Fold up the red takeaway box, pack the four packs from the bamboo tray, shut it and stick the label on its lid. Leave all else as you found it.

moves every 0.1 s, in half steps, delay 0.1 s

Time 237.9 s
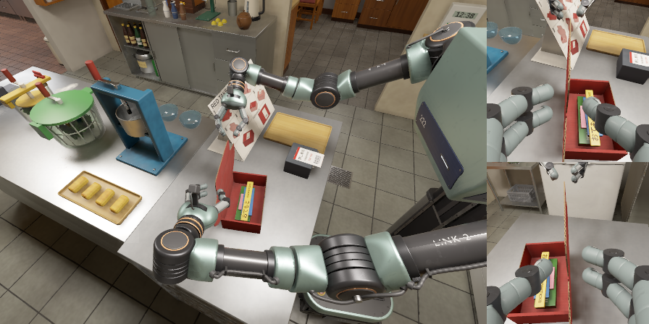C550 R484634395487547413401502516025t500478646i512520647m488520647e569614425 L475634336516547587599498484025t500522645i512480646m488479647e545614281

R502510475t500505500i500495500m500495500 L509510525t500496500i500505500m500505500
R501510477t500505500i500495500m500495500 L508510523t500496500i500505500m500505500
R501510477t500505500i500495500m500495500 L509510521t500496500m500505500
R498510478t500505500i500495500m500495500 L508510523t500496500i500505500m500505500
R499508480t500505500i500495500m500495500 L507508520t500496500i500505500m500505500
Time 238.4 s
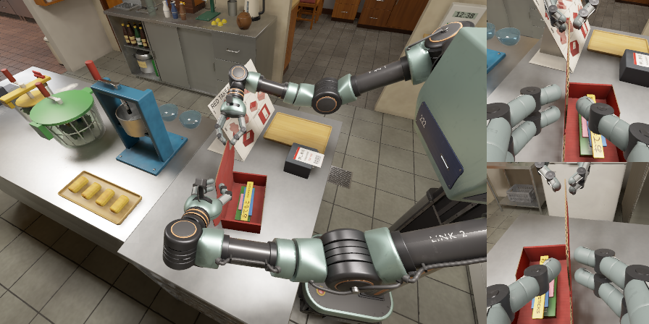C550 R484638389487547413401502516011t500486646i512513647m488513647e569617421 L476638343515547587599499484013t500516645i512486646m488486647e547616285

R501504487t500505500i500495500m500495500 L505504513t500496500i500505500m500505500
Rt500505500i500495500m500495500 Lt500496500i500505500m500505500
Rt500505500i500495500m500495500 Lt500496501i500505500m500505500
Rt500501499i500499499m500499499 Lt500496501i500505500m500505500
Rt500506497i500496498m500496498 Lt500496501i500499500m500500499
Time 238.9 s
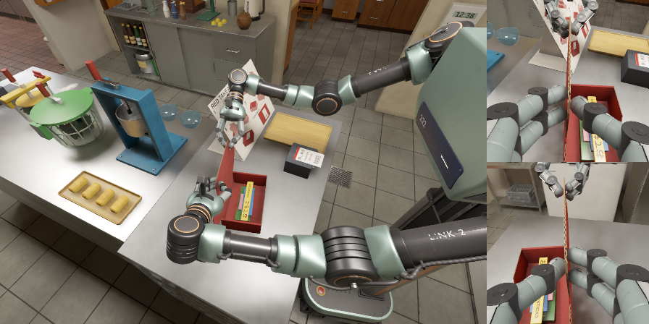C550 R483639386487547413401502516000t500491646i512507647m488507647e569617419 L476639345515547587599499484001t500510646i512492647m488492647e547617287

Rt500512494i500492496m500492496 Lt500498499i500502499m500503499
R504496500500500504500t500515492i500490495m500489495 L504498500501500503500t500492496i500507497m500507497
R512498498502500520500 L512500498503500519500t500488493i500512495m500512495
R519498497506502537500t500514493i500489495m500489495 L519500497504500536500t500486492i500513494m500512494
R525500497508502549500 L524502495508500549500t500486493m500512495
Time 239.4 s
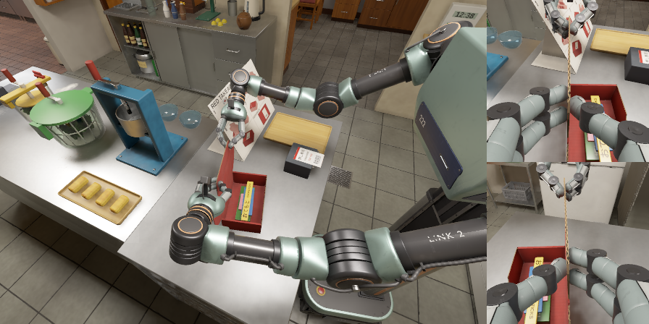C550 R484639386482546413402492516000t500493645i512507646m488506646e571620419 L477639345511547588598508484000t500508645i512493647m488494646e549619286

R528502496510500554500 L526504494510500554500i500513494
R526508495511500558500 L526508494510500560500
R525512497512500565500 L525514493511500567500m500510496
R525516497512500570500 L524518495512500570500
R523520497512500570500 L522522494512500570500
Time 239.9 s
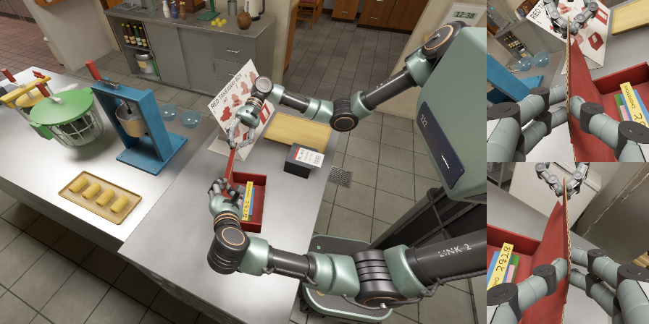C550 R490641385458538418420441514000t500493645i512507646m488506646e588635419 L483641344488538592580558487000t500508645i512493647m488495646e566635281

R519524497511500567500 L518526494510500569500
R516526498511500567500 L515528495510500569500
R513528499512500570500 L512530496512500570500
R509528499513500568500 L510530497512500570500
R506530500513500568500 L505532498512498570500
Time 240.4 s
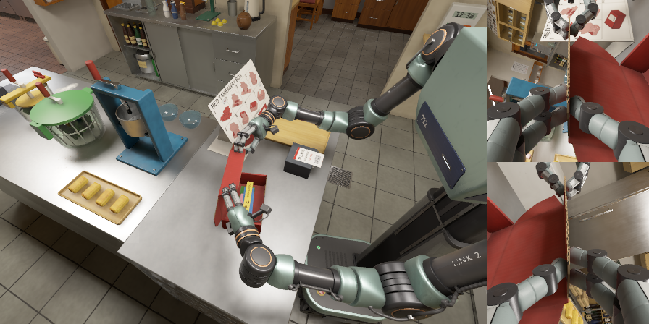C550 R494646385441514420470405505000t500493645i512507646m488506646e605644417 L487646343471514595530595495000t500508645i512493647m488495647e582643277

R504530500512500570500 L503532497512498570500
R500528500512500570500 L499532497512500570500
R496526500513500568500 L496530500511500567500
R493524501514500566500 L491528501510500565500
R491522501512500561500 L489524500510500560500
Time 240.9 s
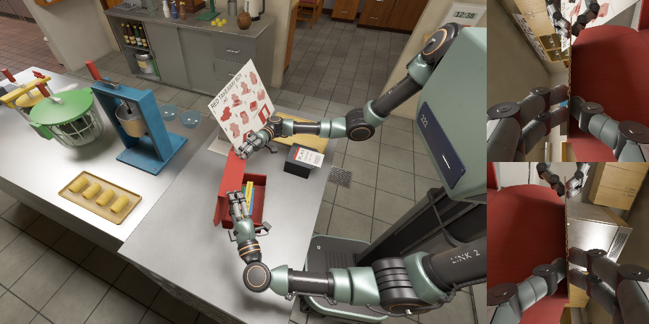C550 R493653385442485420531405495000t500493645i512507646m488506646e604644415 L487653343471485594469595506000t500508645i512494647m488494647e582644280

R495514502508502544500 L494516500506500544500
R499504502505502519500 L498506499502500520500
hold
hold
R504498500
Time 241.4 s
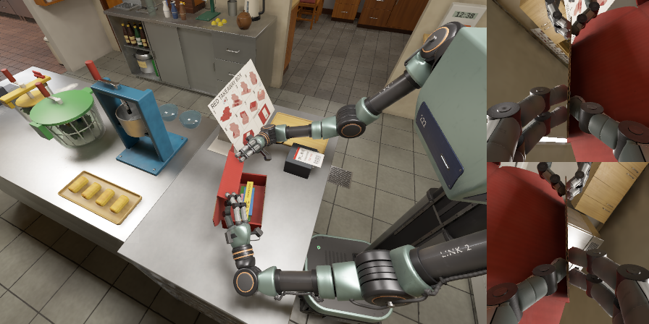C550 R492656385447474420554416491000t500493645i512507646m488506646e595640415 L486656344476474593445583509000t500508645i512494647m488494647e573639283

Rt500512495i500490496m500491496 Lt500488494i500512495
R503492499498500484500t500505497i500495498m500496498 L503494499496500483500t500494498i500505498m500505498
R507484499494500463500t500499500i500501500m500501500 L507486499492500462500t500501500i500499500m500499500
R512478498490500451500t500498500i500502500m500502500 L512478496491498449500t500502500i500498500m500498500
R513474499489500448500t500498500i500504500m500503500 L512474496492498445500t500503500i500497500m500497500
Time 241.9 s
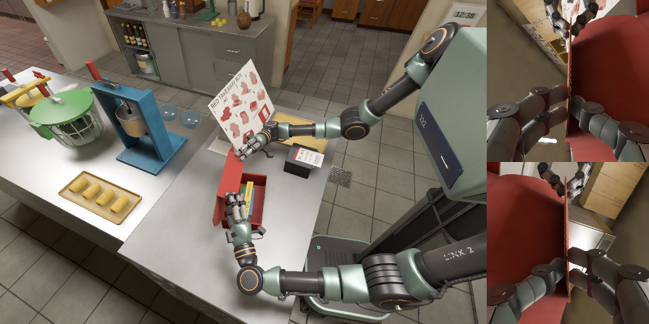C550 R493654385443482420539408493000t500491645i512507646m488507646e600642415 L486654343472482594461592506000t500509646i512492647m488493647e577642281

R510472502489500443500t500497500i500504500m500504500 L509474495491500442500t500504500i500497500m500497500
R508472506489500437500t500490500i500510500m500510500 L506472492489500437500t500509500i500490499m500490499
R509468515489500433500t500488500i500512500m500512500 L505468483489500433500t500512500i500485499m500487499
R514464523488500430500 L505464472490500431500
R519462538488502430500m500507500 L504462458488498430500i500493500m500493500
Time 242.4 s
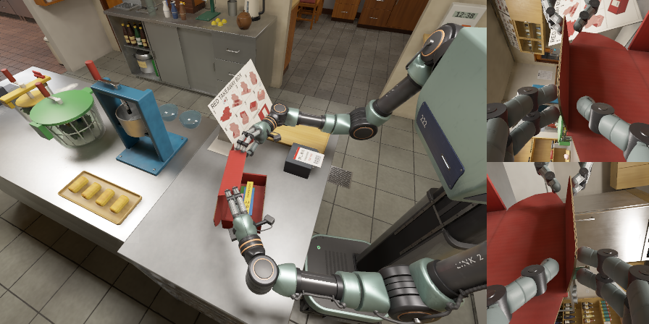C550 R495648386439505421491400501016t500483645i512516646m488515646e609645417 L488648341468505595509600498016t500517645i512484647m488485647e585645276

R520464551491504432500 L501462446485496431500i500499500
R507474552498508430500t500499500 L489474448477492434500
R487488549506512429500 L472488458470488436500
R472502541512514429500 L461500469465484438500
R467506538514516430500 L457506474462484439500
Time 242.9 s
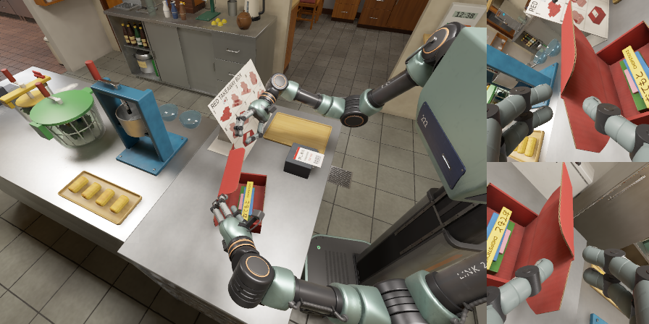C550 R496642400450544425429430507028t500477645i512522646m488522646e602639429 L484643328477544587570570483028t500523645i512477646m488478646e576639267

R468510535516516431500 L459510479462484439500
R473512530516516429500 L462512482462484439500
R477518519516514435500 L471518490463486444500
R481524509516514440500 L479524498465486449500
R486526503513512447500 L488524502471488456500
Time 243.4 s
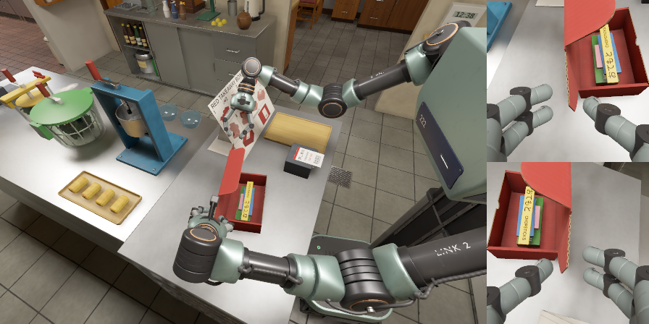C550 R489647407476574437403478512028t500477645i512522646m488522646e578625425 L475647323497574567595522480028t500523645i512477646m488478646e554624278

R496514498508506471500 L497514501482494475500
R503502499
hold
hold
L502498501
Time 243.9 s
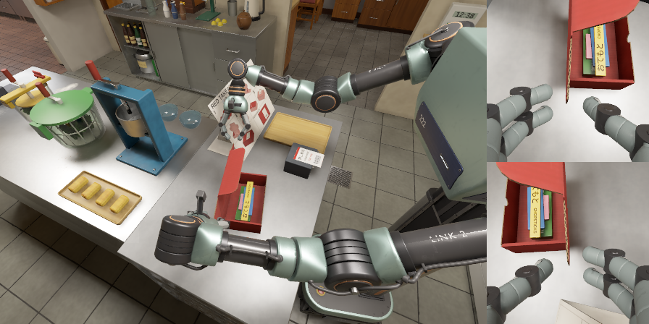C550 R487651408492582443401501516028t500477645i512522646m488522646e569616422 L473651323511582556599499483028t500523645i512477646m488478646e546615284

hold
R498500499
hold
R503498499
hold
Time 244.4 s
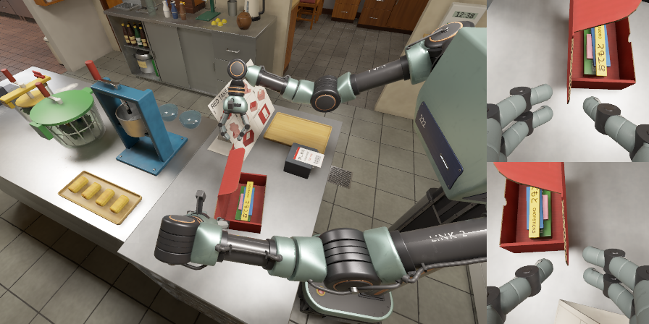C550 R486651408492582443401501516028t500477645i512522646m488522646e568615422 L473651324510582556599499483028t500523645i512477646m488478646e546615284

hold
R506512492t500501500i500499500m500499500 L510510508t500498500i500501500m500501500
R507524483501500503500t500505500i500496500m500496500 L515524517501498503500t500495500i500504500m500505500
R505528478 L513528521
R501524481t500505500i500496500m500496500 L508522516t500495500i500504500
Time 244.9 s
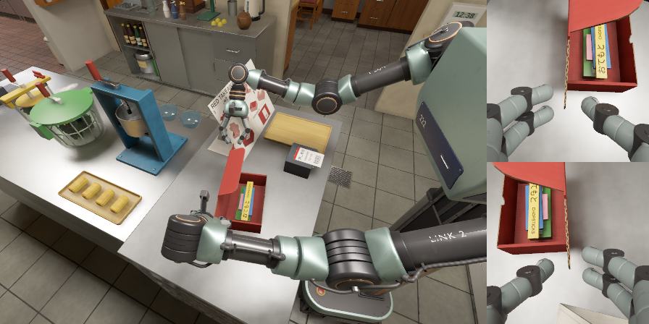C550 R487655406491582443401500516024t500480645i512520646m488520646e569617421 L475654326509582557599500484024t500520645i512479646m488480646e548617285

R501522483t500505500i500496500m500496500 L507522516t500495500i500504500m500505500
R501522483t500504500i500496500m500496500 L506524518t500495500i500504500m500505500
R501522483t500505500i500496500m500496500 L506524518t500495500i500504500
R501520483t500505500i500496500m500496500 L507520516t500495500i500504500m500505500
R502512490i500496500m500496500 L505512509t500495500i500504500m500505500
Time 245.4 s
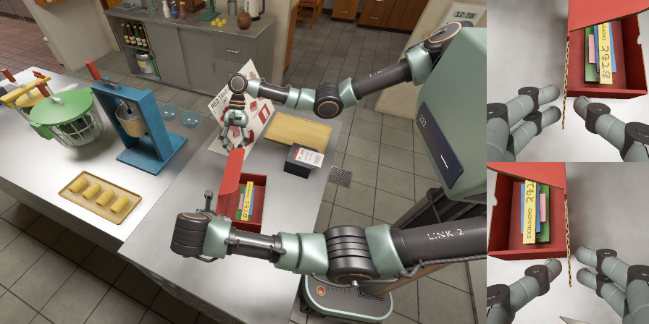C550 R486661401491582443401500516012t500486645i512515646m488515646e570619418 L475661331509582557599500484010t500513645i512485646m488487646e549620288

Rt500505500i500496500m500496500 Lt500495500i500504500m500505500
Rt500505500i500496500m500496500 Lt500495500i500504500m500505500
Ri500496500m500496500 Lt500496500i500504500m500505500
Rt500504500i500496500m500496500 Lt500499500i500504500m500501500
Rt500499500i500496500m500495500 Li500505500
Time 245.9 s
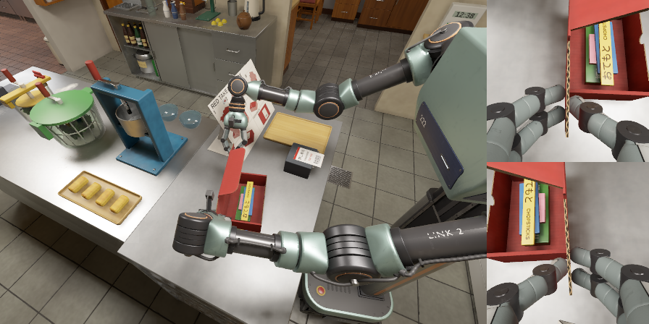C550 R486662400491582444401500516000t500492646i512510646m488510647e570619417 L476662331509582557599500484000t500508646i512490646m488492647e550620289

Rt500503498i500498499m500498499 Lt500498499i500501500m500502499
Rt500508496i500495498m500495498 Lt500493497i500503499m500506498
Rt500514493i500493496m500493496 Lt500488495i500505497m500509496
R504496500i500492496m500492496 Lt500486493i500509496m500512495
Rm500491496
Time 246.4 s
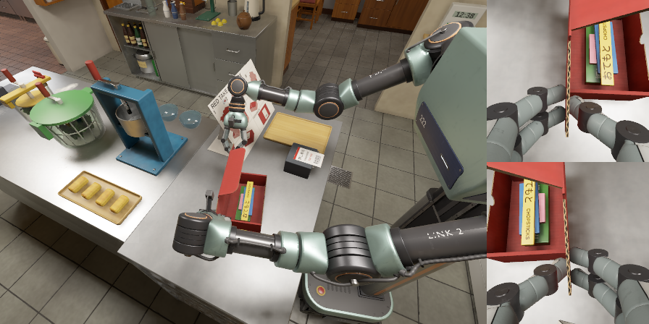C550 R486662400491582444401500516000t500494645i512508646m488508646e570619417 L475662331509582557599500484000t500506645i512491647m488492647e550620289

Ri500491496 Li500509496
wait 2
R512496496499520493500 L513498499500480494500
R522496494495542485500 L522498498500458485500
R528498490492550484500 L528498501501450481500
R527496487489550485500 L529498503504450480500
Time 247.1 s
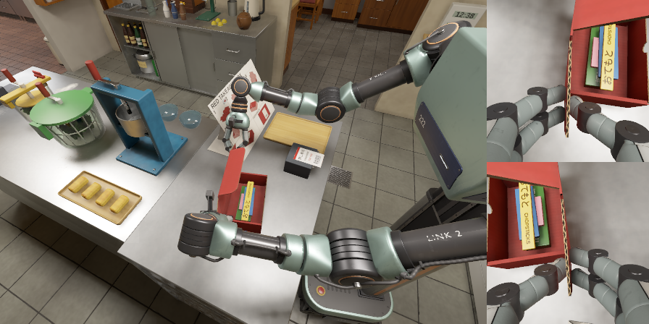C550 R488662400487582444405505530000t500494645i512508646m488509646e574624416 L477662331505582558600495499000t500506645i512492646m488492647e554624288

R521498485486550486500 L526498506508450482500
R518500482485552485500 L524500510510448480500
R517500479481550488500 L523502512513450484500
R517500479480550492500 L524502514515450485500
R515502478479550493500 L524502516516450487500
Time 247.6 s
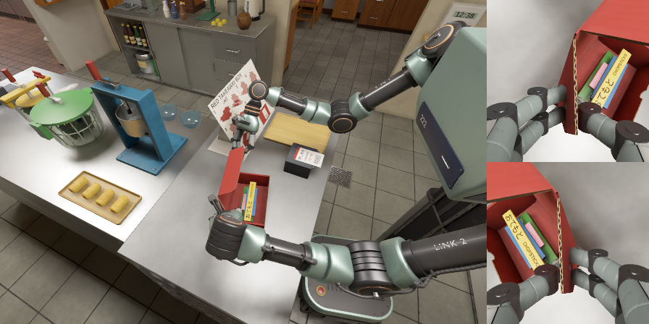C550 R493662396471578444430523568000t500494645i512508646m488508646e587635415 L483662333490578562588478542000t500507645i512492646m488493646e566635286

R513502475478550495500 L521504517518450488500
R511502474477550497500 L518504520521450491500
R508502475478550502500 L517504522522450494500
R506504474477550503500 L516506524523450497500
R504504474478546506500i500493497m500491497 L513506525524454499500
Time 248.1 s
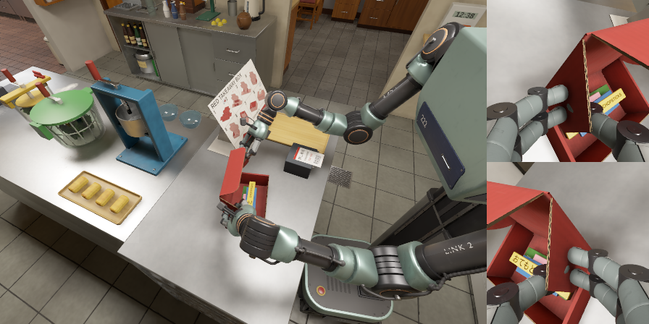C550 R496662391449569449467539586000t500492645i512508646m488509646e602644409 L487662337467570564558461572000t500508646i512492646m488492646e582644287

R503502482485528505500 L508504518518472499500
R500502489492510503500
Li500507497
hold
hold
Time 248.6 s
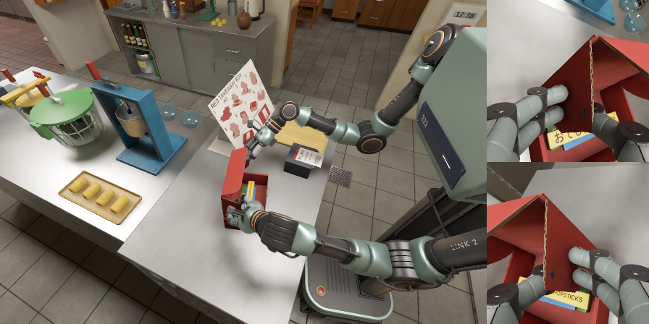C550 R496663389436564457487546588002t500492646i512509646m488512647e610647401 L488663339453564561541454579002t500509646i512492646m488489647e592647291

R512508492498498514500t500513494i500493497 L515510506507502514500t500486494i500506498m500513496
R522516489503498529500t500510496i500495499m500490497 L524518504508500529500t500488495i500505498m500512496
R529520488504498536500t500509496i500496499m500492497 L532522502507500535500t500490496i500503499m500510497
R526522489504500536500t500507497i500497499m500493498 L529524503509500536500t500491496i500502499m500509497
R522524489506500537500t500506497i500497499 L524526504507500535500t500492497m500509498
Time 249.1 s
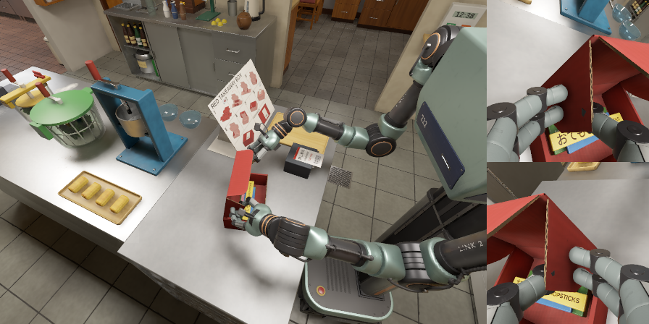C550 R500665388426553460480540590002t500492646i512510646m488512647e620649398 L492665339442554561547461579002t500509646i512491646m488489647e603649291

R519526491509502536500t500505498 L521530502504500536500t500493497i500502500m500508498
R518528492509502536500i500497500m500494499 L519530501504498536500
R518528494509504536500 L520532499504498536500i500501500
R516528493508504534500 L517532501503496536500t500494498
R513528495509506532500t500504498 L514530502502494533500
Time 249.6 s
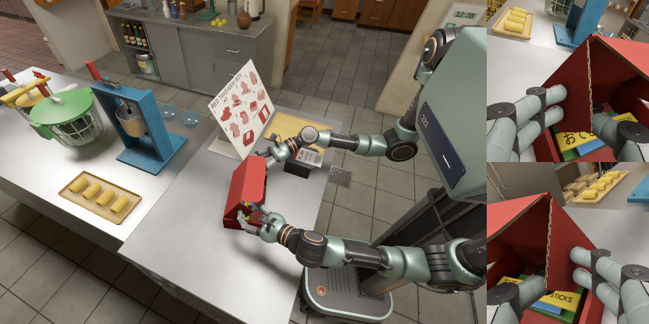C550 R505671387411529466472524593002t500492646i512510646m488512647e635649393 L497670338427530561556475579002t500509646i512491646m488489648e619649291

R510522497506506522500m500495498 L511524500502496522500
Lm500506499
Ri500498499
Ri500499500 Lm500506498
Lt500495498m500506498
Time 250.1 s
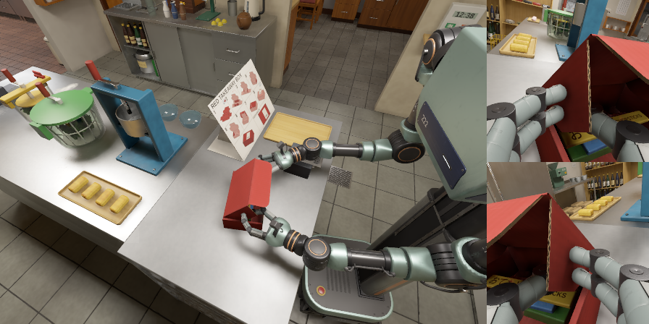C550 R507675386406516470473517595001t500492646i512510646m488511647e638649391 L499674338421517558556484581001t500508646i512490646m488489648e622649291

Lt500498499m500503499
Rt500504499 L502502501t500501500i500499500m500499500
L504502502t500502500i500498500m500498500
L506502500500500500500t500503500i500496500m500497500
L525500497t500504500i500496500m500496500
L551498493t500510499i500491500m500492499
L567496491t500517499i500483500m500484498
L569494490t500516499i500485500m500483497
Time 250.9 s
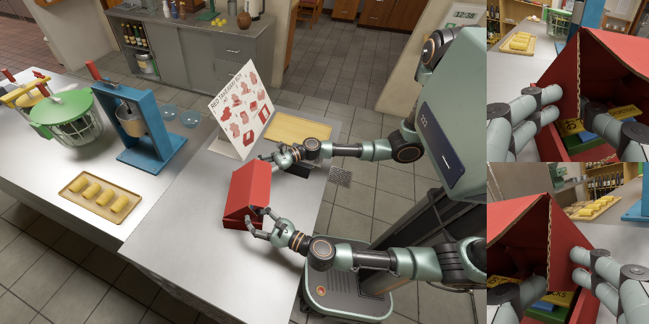C550 R506675386406516470473516595001t500492646i512510647m488511647e638649391 L504675337421517558556483581012t500514646i512486646m488483648e628648291

L548490463497504501500i500491500m500491499
L516482429495508502500m500498500
L493472422488524504500t500501500
L489468437479542504500
L487466462472554506500
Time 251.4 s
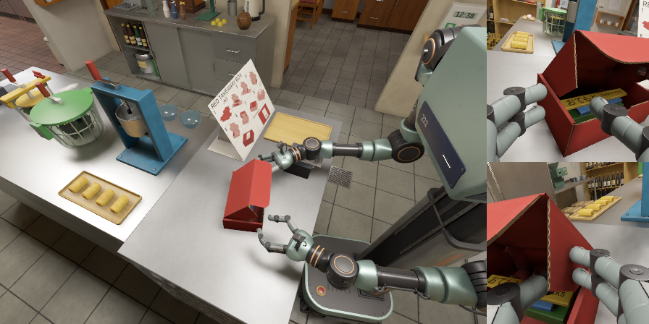C550 R507675387406516470472517595001t500493646i512510647m488511647e638649392 L514671326425519564563488577041t500529646i512472646m488471646e634646275

L488466482469558507500
L484462498467562506500
L478456511467562506500
L472450525466562508500
L467446543465562507500
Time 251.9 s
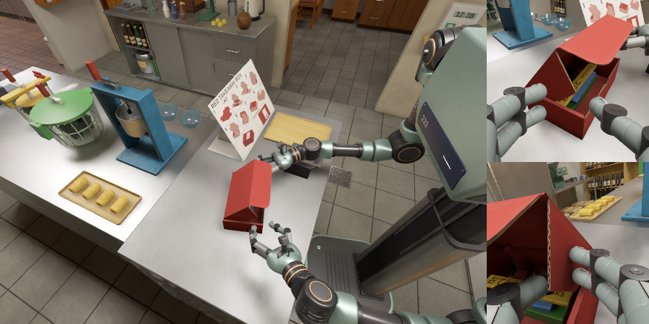C550 R506675386406517470473516595001t500493646i512510647m488511647e638649391 L510662322466537586594509534040t500529646i512472646m488472647e608644254

L470448563470556505500
L478456580475546503500
L495478591484528502500
L508494596
L511504567497504501500
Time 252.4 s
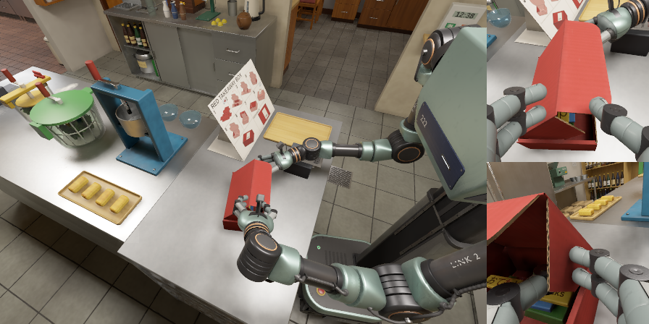C550 R506675386406517470473516595001t500493646i512510647m488511647e638649391 L504652339501557582598516487040t500529646i512472646m488472647e578642279

L506500526
hold
L502500496
hold
hold
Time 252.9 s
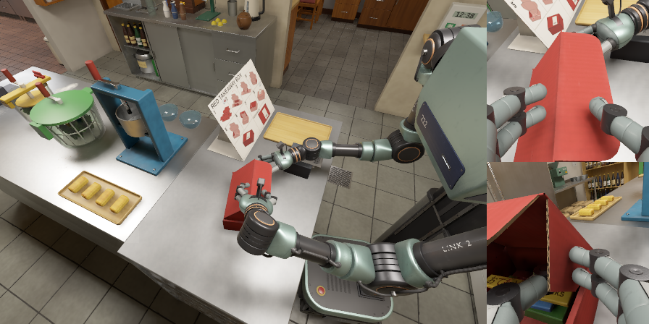C550 R506675386406517470472516595001t500492646i512510647m488511647e638649391 L505653348503558581598516485040t500529646i512472646m488472647e578642288

hold
L500498500
hold
hold
hold
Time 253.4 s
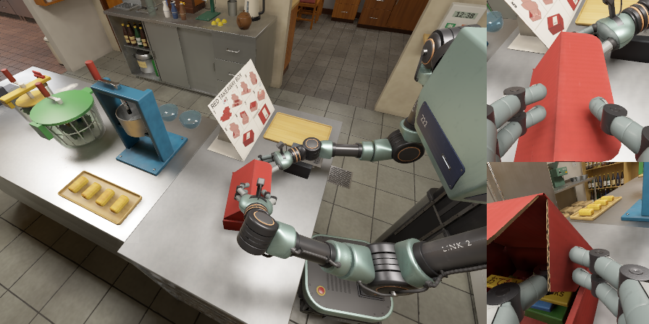C550 R506675386406517470472516595001t500492646i512510647m488511647e638649391 L505653348503558581598516485040t500529646i512472646m488472647e578642288

R503498499t500502499m500497499 L501502498501498498500
R504498500t500501500i500499500m500499500 L499506497
R505498498t500499500i500501500m500501500 L499508497499498497500
R512498498t500497500i500503500m500502500 L499508497499498497500
R535494495t500496500i500504500m500504500 L501506498
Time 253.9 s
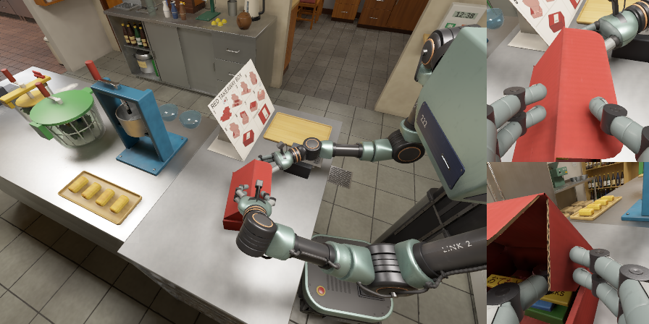C550 R507675386406517470472516595003t500492646i512510647m488512647e639649391 L504654347502558581598514487040t500529646i512472646m488472647e578642288

R557488493t500493500i500506500m500505500 L502508496
R569484490t500486499i500513500m500514499 L503508497501500503500
R569480496i500510499m500510499 L505510498500498506500
R550476527m500505499 L504510500501498509500
R528470563i500502500 L504512500503500510500
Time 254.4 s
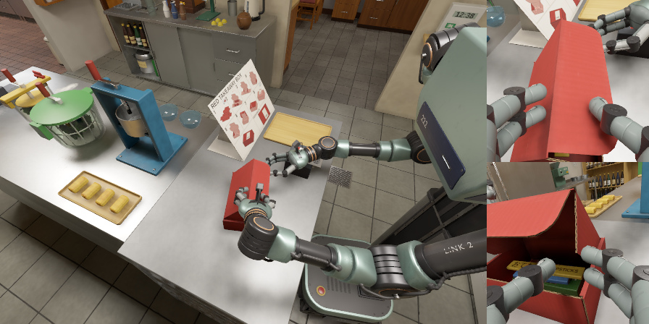C550 R522671385406517470473517595028t500478646i512522647m488524646e652646388 L504657347500558581598517488040t500529646i512472646m488471647e580643287

R518466583m500499500 L499518502502500516500m500501500
R518464583 L492522503501500520500
R519460579 L488524504501500513500
R520460571 L486522503
R512474544 L489514500501500503500
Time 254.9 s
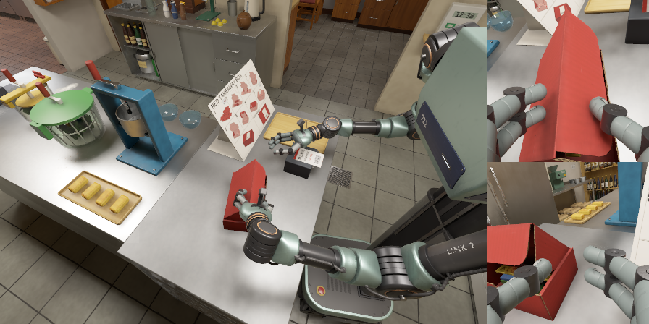C550 R527662406406517469472517595030t500476645i512523647m488523646e660643415 L502662347494556582595528488040t500529646i512472646m488471647e583644286

R505490515 L496504500m500501500
R500498500
hold
L503500497499500502500
L510510496501500513500
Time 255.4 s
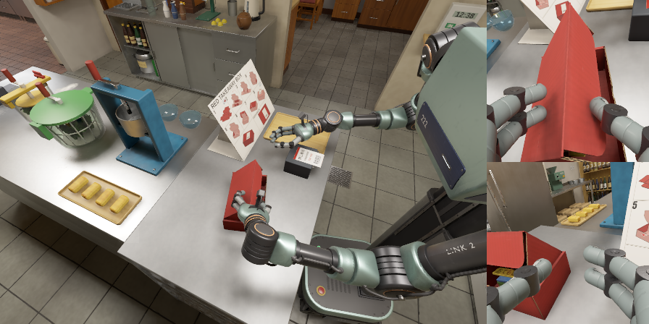C550 R528660410406517470472517595030t500476645i512523647m488523646e661640424 L501663347493556582595529488040t500530646i512472646m488472647e582644287

L516522492504500528500
L521532491504500536500
L523534492504500536500
L519534495506500537500t500499499
L517532496505500535500
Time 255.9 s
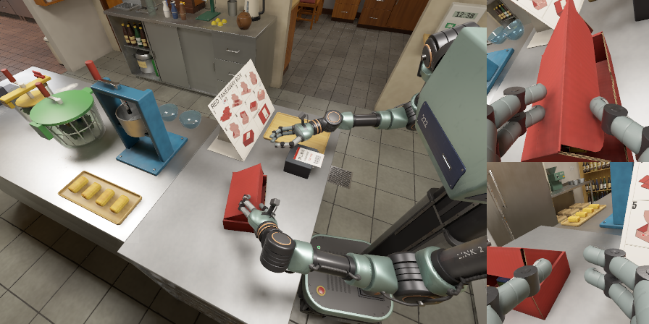C550 R528660410406517470472517595030t500476645i512523647m488523646e661640424 L505670346479550584584553489041t500530646i512472646m488471647e594648284

L516524498502498516500
L514510502499498493500t500498500
L516500504497500477500t500499500
L515496506496500468500t500498500i500502500m500505499
L511498505497500466500
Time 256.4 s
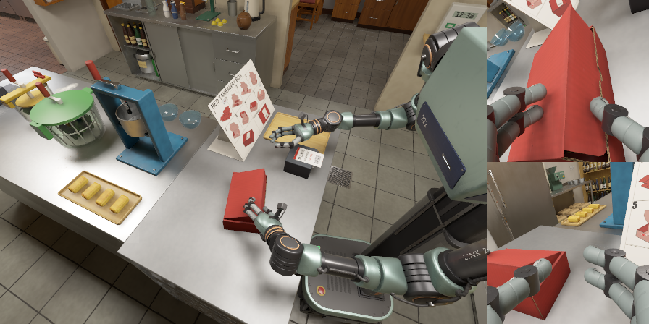C550 R527660410406517470472517595030t500476645i512523647m488523646e661640424 L509674346479550584584553490042t500530645i512472646m488469647e600649284

L510504502496502464500t500500501i500499500m500503499
L509510499496502464500i500499500m500502500
L507512499496500464500t500501500m500502500
L505516498496500468500
L503516497497500475500
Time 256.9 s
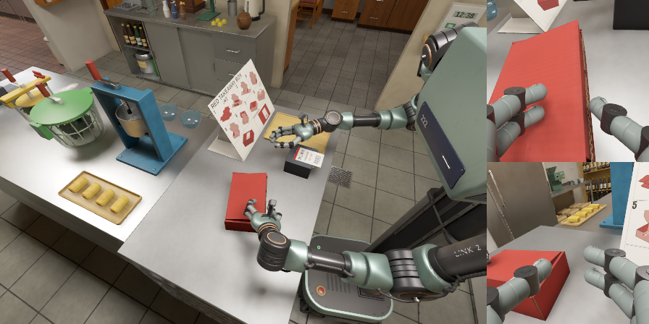C550 R527660410406517470472517595030t500476645i512523647m488523646e661640424 L511676347496557582597523488041t500529646i512472646m488470647e592647286

L505518498497500481500m500504500
L503516499498500488500
L503510499499500493500
L503506499m500503500
hold
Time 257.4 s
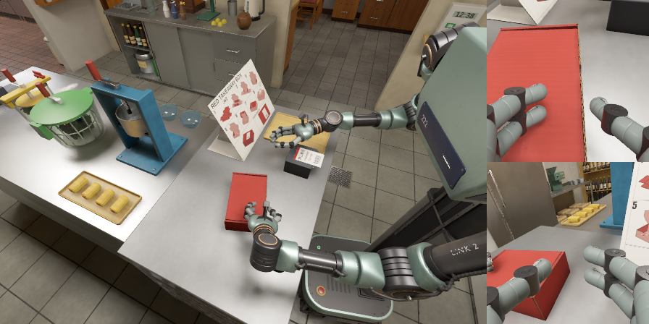C550 R528660410406517470472517595030t500476645i512523647m488523646e661640424 L511679347503558581599511488040t500530645i512472646m488472647e588646287

hold
R528490484525484502500 L503478497
R559482466549468503500 L501450492
R574480457557462504500 L494438472499500497500m500500499
R574482452558460507500 L492446445500498494500m500498500
R570490446558458511500 L487460426501498492500
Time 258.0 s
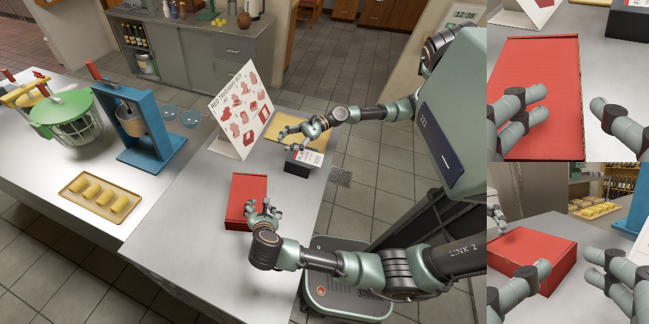C550 R537658405412525459456490589030t500476645i512523647m488523646e668634432 L511672344504559581599510488039t500530645i512472646m488474646e587646285

R565500442555460514500 L483472420500498489500
R562508439553460518500 L482474417500498489500
R558512437552460521500 L486476423499498491500
R553518440553460524500 L494484452
R543526442552460526500 L499492482
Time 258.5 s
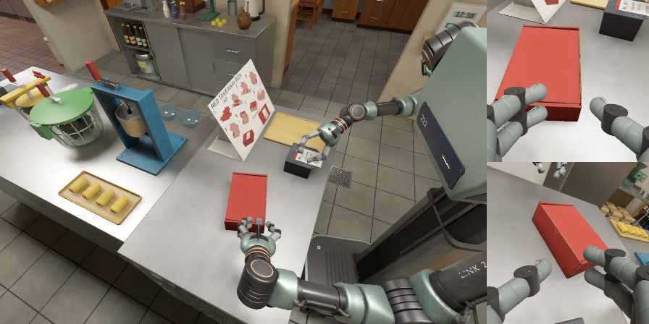C550 R553659391424537446435448556030t500476645i512523647m488523646e677629430 L507664326507559581599501490040t500530645i512472646m488473647e581641267

R529538445554462527500
R513542451550466525500
R506528470531480515500
hold
R504500502502498501500
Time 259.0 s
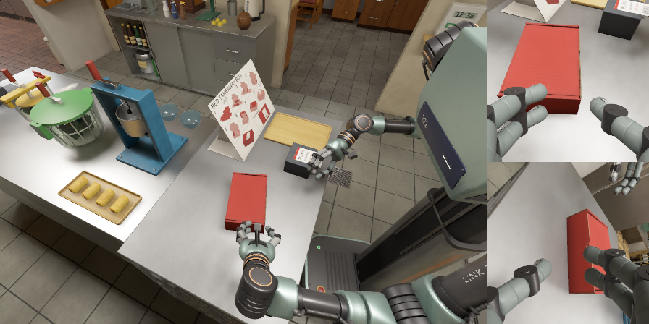C550 R561668376433547443441419503030t500476645i512523647m488523646e679634402 L506663321508559581600500490040t500530645i512472646m488473647e580640265

hold
R501498503
hold
B500500496
B498500484
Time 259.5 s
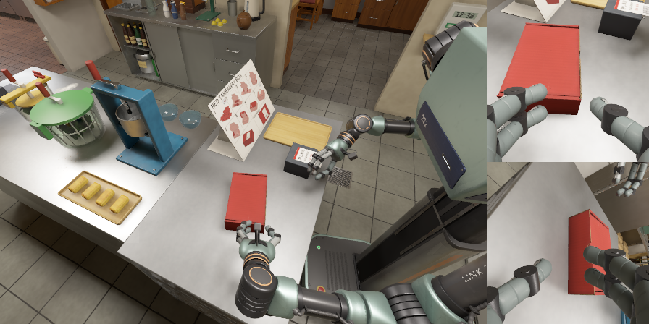C550 R561668376433547443441419502030t500476645i512523647m488523646e679634402 L506663322508559581600501490040t500530645i512472646m488473647e580641265

B496500468
B493501452
B492501440
R504498500 B491501433
B491501432
